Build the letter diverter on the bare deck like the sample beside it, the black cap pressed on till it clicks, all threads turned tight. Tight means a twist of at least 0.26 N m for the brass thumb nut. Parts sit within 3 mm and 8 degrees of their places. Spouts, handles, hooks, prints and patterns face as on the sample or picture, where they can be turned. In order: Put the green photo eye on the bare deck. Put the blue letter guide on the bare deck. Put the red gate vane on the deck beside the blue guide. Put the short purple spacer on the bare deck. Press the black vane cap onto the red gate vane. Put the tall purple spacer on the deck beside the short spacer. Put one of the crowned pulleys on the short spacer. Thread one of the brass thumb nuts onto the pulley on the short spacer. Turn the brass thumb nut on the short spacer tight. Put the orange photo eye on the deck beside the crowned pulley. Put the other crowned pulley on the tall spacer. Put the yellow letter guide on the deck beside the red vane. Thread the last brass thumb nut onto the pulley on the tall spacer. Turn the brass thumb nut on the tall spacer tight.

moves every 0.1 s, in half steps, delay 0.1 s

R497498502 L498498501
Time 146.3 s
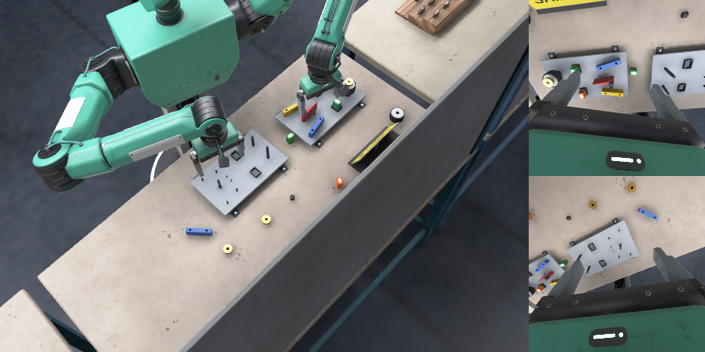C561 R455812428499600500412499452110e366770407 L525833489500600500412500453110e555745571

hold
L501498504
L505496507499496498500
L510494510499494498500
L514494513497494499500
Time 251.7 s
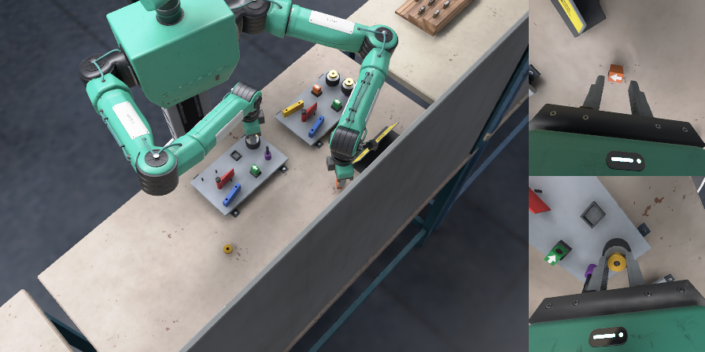C561 R471873486500600499499501600027e417794415 L540878449500600500513500401038e571823537

R500500500501618497500
R500500500501618497500e497498499
R500500500501618497500
R500500500501618497500
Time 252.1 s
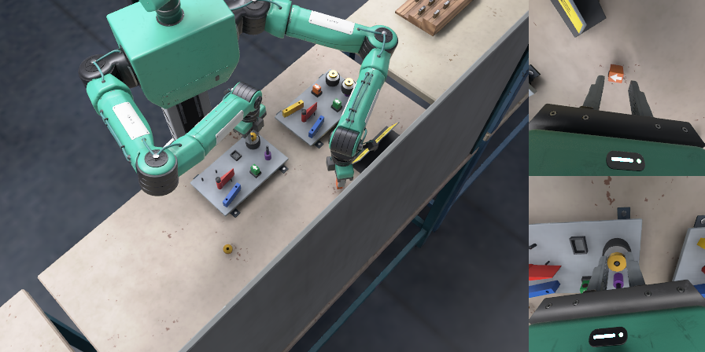C561 R471873486499600499577501564027e417794415 L540878449500600500513500401038e572824537

R500500500501616497500
R500500500499616496500
R500500500499592496500
R499500498501544497500
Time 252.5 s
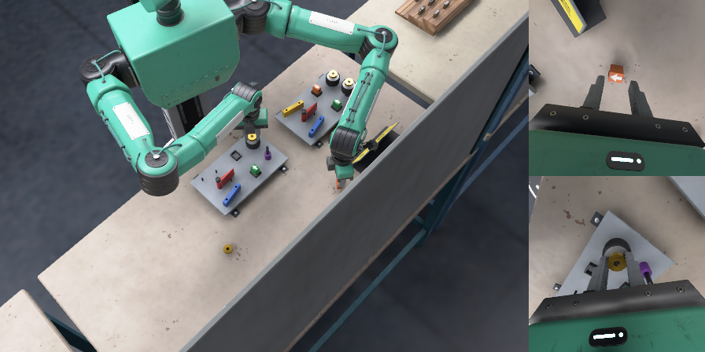C561 R471873486499600499599500488027e417795415 L540878449500600500513500401038e572824537

hold
hold
R499498498499500498510
hold
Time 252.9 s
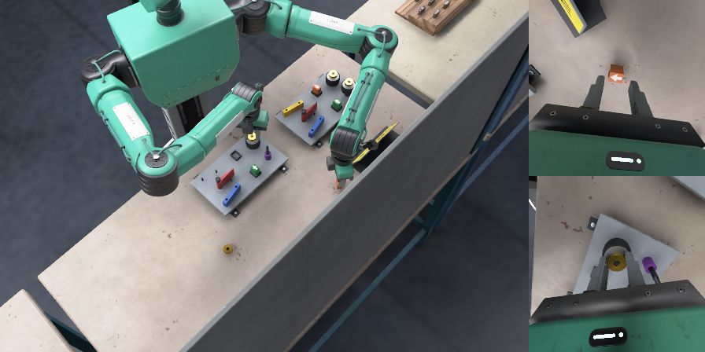C561 R471873486500600499598500482037e417795415 L540878449500600500513500401038e572824537

hold
R497500502
R497500502500496500500
R497498502500482500500
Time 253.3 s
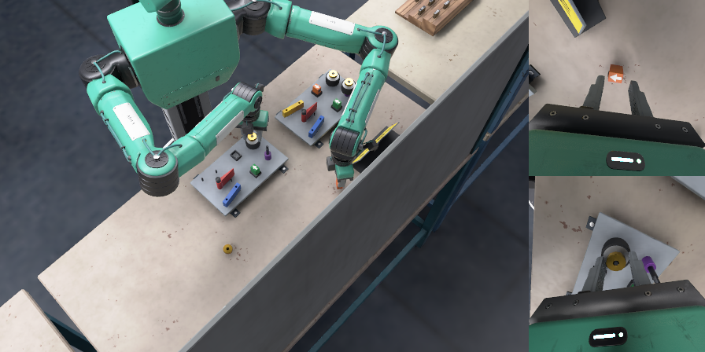C561 R471873486500600499599500484037e417795415 L540878449500600500513500401038e572824537

R498498501500464500500
R497498499500430500500
R496498501500398500500e496496498
R497498502500384500500
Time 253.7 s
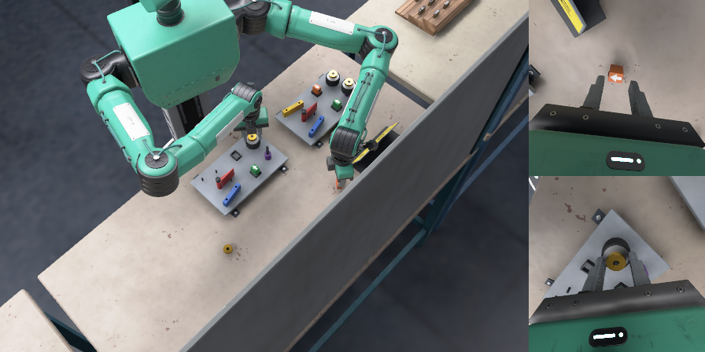C561 R471873486500600499590500544037e417794415 L540878449500600500513500401038e572823537

R498498501498384501500
R498500501498382501500
R498500501500382500500e501498502
R498498501500382500500
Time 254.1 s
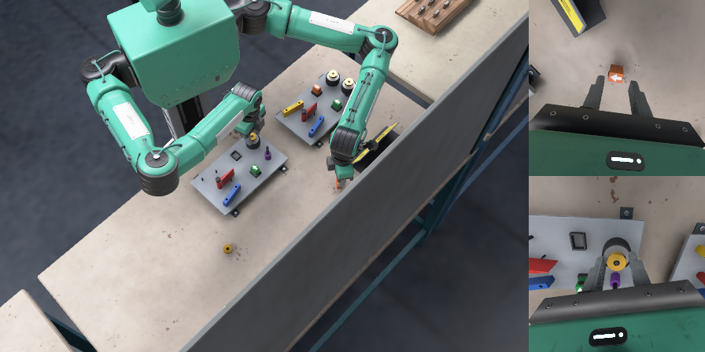C561 R471873486500600499533501594037e417794415 L540878449500600500513500401038e572823537

R497498499498382501500
R496500501498384501500
R497498502500384500500
R498498501500382500500
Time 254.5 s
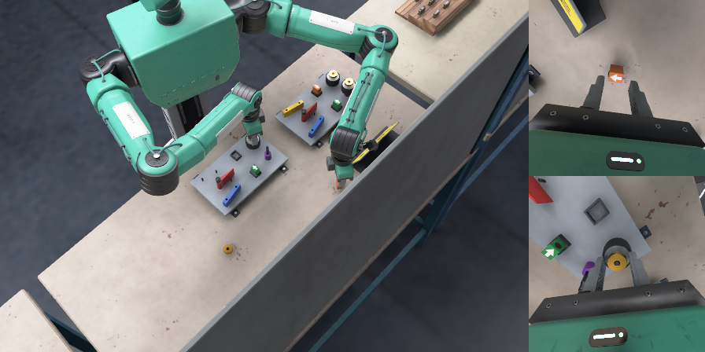C561 R471873486500600499448501585037e417794415 L540878449500600500513500401038e571823537

R497498499498382501500e501496502
R497498499498386501500
R497498502498384501500
R497500502498384501500
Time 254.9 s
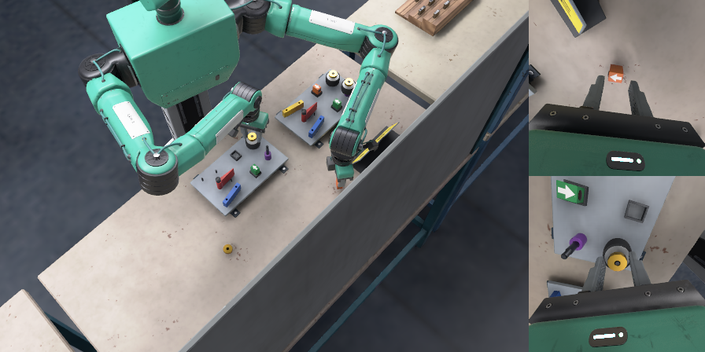C561 R471873486500600498400500501037e417793415 L540878449500600500513500401038e571823537

R498498501498384501500
R498498501499382503500
R497498499499382503500e496494498
R497500499500384500500
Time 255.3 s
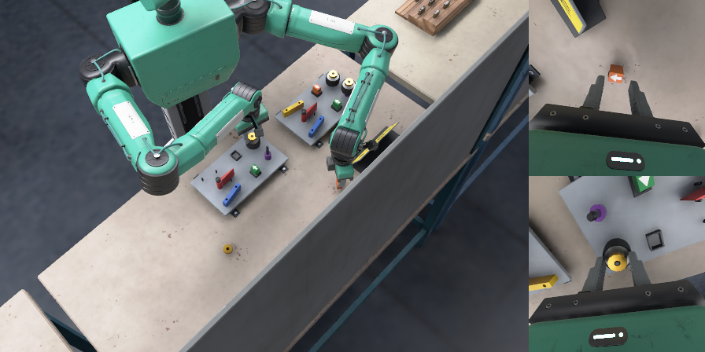C561 R471873486500600499436499423037e417793416 L540878449500600500513500401038e571823537

R497498502500382500500
R497498502498384501500
R497498499498382501500
R497500499498382501500e501498502
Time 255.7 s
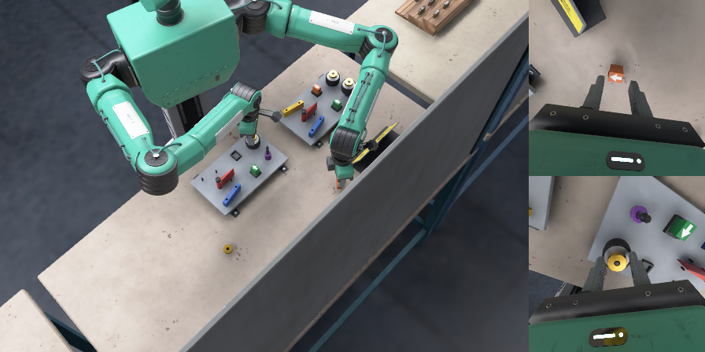C561 R471873486500600499520499402037e417793415 L540878449500600500513500401038e571823537

R498500501498392501500
R498498501498434501500
R497498502500476500487
hold
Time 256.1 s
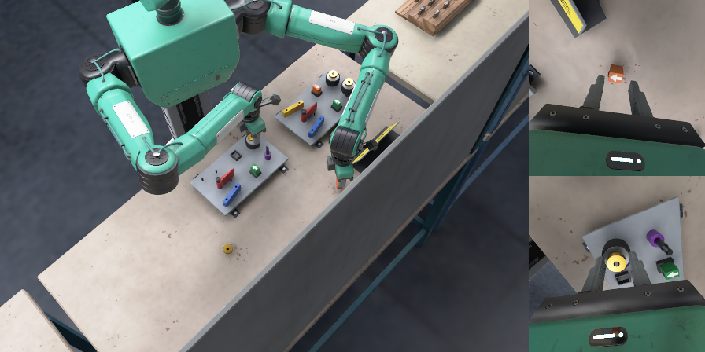C561 R471873486500600499558499418027e417793416 L540878449500600500513500401038e571823537

hold
R497498499
R497498499500502500500
R497498499500516500496
R497498499500536500500
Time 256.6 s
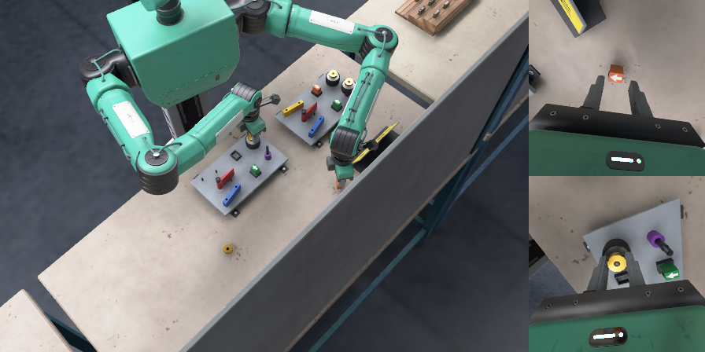C561 R471873486500600499553499415027e417793415 L540878449500600500513500401038e571823537

R497498499499570498500
R497498499499602498500
R497498499502616499500
R497498499501616497500e496496498
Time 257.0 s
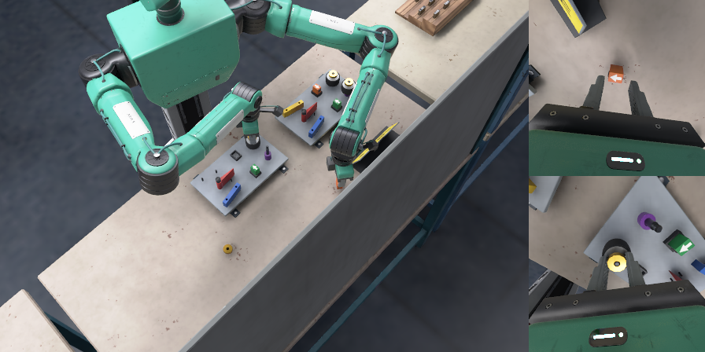C561 R471873486500600499477499403027e417794415 L540878449500600500513500401038e571823537

R497498502501618497500
R497498502501616497500
R497498502501616497500
R497498502501618497500
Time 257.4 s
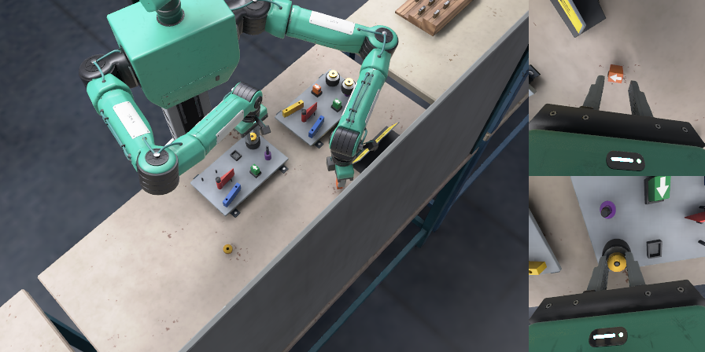C561 R471873486499600498415499448027e417793416 L540878449500600500513500401038e572823537

R498498501501616497500
R498498501502616496500e497502499
R498498501501618494500
R499498503499618496500
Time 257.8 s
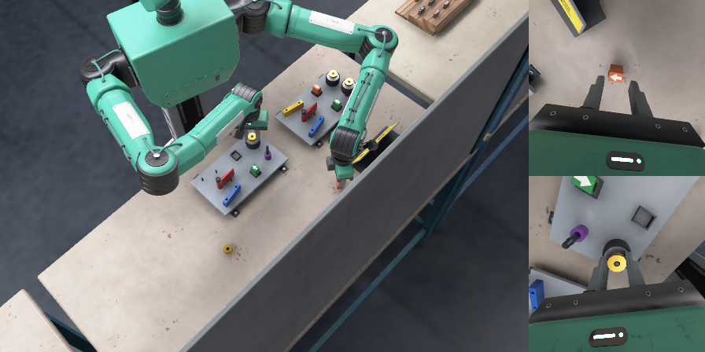C561 R471873486499600499410500543027e417793415 L540878449500600500513500401038e571823537

R499500503499616496500
R499500503499616496500
R499500503499616496500e500498500
R501500502499618496500
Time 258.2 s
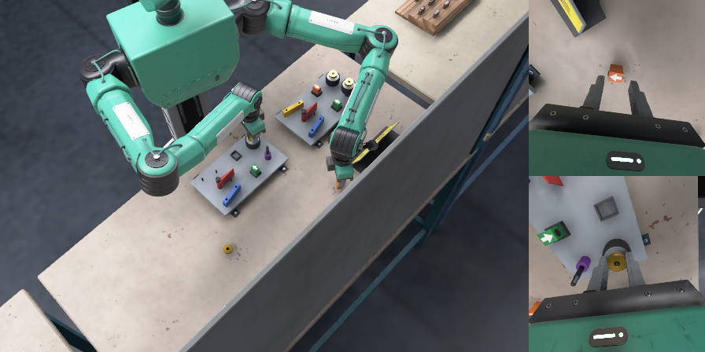C561 R471873486499600499477501597027e417794415 L540878449500600500513500401038e571823537

R500500500499618496500
R500500500499618496500
R500500500499616496500e496498498
R500500500501616497500
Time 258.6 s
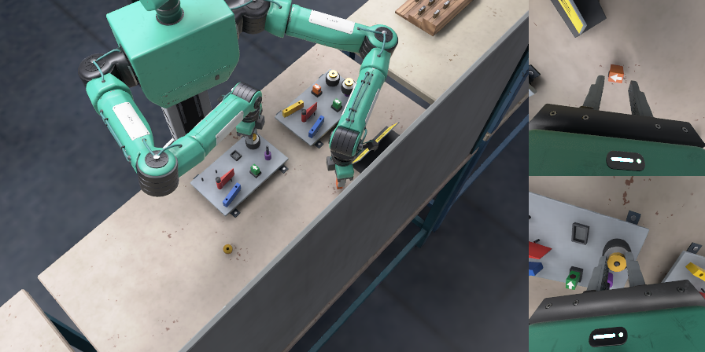C561 R471873486500600499552501585027e417794415 L540878449500600500513500401038e571823537

R500500500501616497500
R500500500501618497500
R500500500501618497500
R499500498501610497500
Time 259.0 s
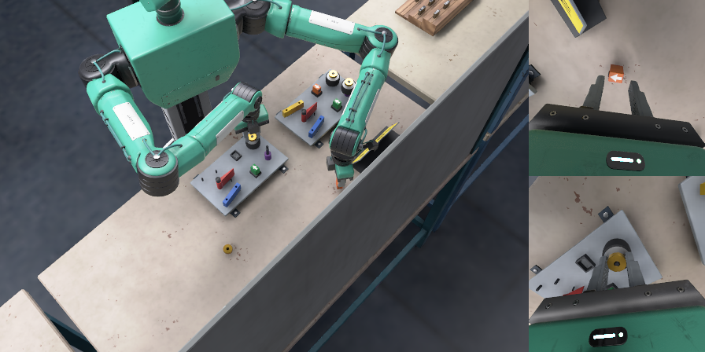C561 R471873487499600499599501514027e417795415 L540878449500600500513500401038e572823537

R499498498501568497500
R499498498498522497500
hold
hold
